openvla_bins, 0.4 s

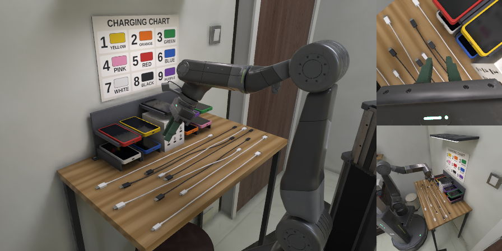R -71 33 923, -50 83 24, -25 -40 88, 27. Camera 1384, 2 -91 -41

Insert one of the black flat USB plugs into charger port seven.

108 150 123 129 75 104 62
